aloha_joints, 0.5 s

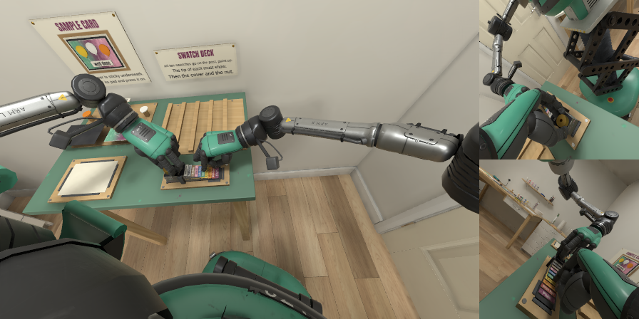R joints 90 2 -108 75 -17 43 83, 333 242 834, -27 43 -86, -47 72 51, 0, tips 21 44 80, 17 50 125, 6 44 74, -10 40 66, -22 39 60. L joints 98 109 -101 127 -60 72 97, 287 326 860, 0 1 -100, 4 100 1, 24, tips 15 -28 125, 24 -66 126, 6 -66 125, -10 -41 64, -21 -39 58. Torso joints 208. Base. Head 23 47. Camera 144 30 1244, 50 27 -82, 38 -92 -7
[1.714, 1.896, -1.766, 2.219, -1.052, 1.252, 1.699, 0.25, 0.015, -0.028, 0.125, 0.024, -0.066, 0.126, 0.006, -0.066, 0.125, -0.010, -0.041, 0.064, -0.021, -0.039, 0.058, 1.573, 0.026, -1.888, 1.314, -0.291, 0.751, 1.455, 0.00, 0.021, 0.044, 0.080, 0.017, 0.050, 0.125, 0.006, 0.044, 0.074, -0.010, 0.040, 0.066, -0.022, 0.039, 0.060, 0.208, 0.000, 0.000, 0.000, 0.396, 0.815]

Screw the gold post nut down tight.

[1.716, 1.960, -1.775, 2.258, -1.071, 1.175, 1.791, 0.04, 0.016, -0.038, 0.122, 0.023, -0.061, 0.124, 0.006, -0.062, 0.124, -0.010, -0.040, 0.063, -0.020, -0.039, 0.056, 1.568, 0.019, -1.891, 1.307, -0.293, 0.749, 1.454, 0.00, 0.021, 0.044, 0.081, 0.015, 0.058, 0.126, 0.006, 0.044, 0.074, -0.010, 0.040, 0.066, -0.023, 0.038, 0.059, 0.207, 0.000, 0.000, 0.000, 0.396, 0.814]
